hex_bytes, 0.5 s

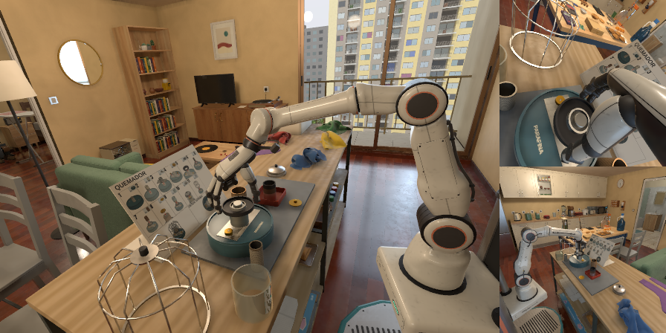R -82 454 734, 2 100 -1, -96 2 -29, 115, tips 21 -5 177, 34 131 178, 9 132 178, -14 60 80, -31 59 73. Camera 1426, -3 40 92, 100 8 0

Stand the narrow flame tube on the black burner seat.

80180373880080080010E7FF7F17FD80184280080084B8008027E286E80D7D886B
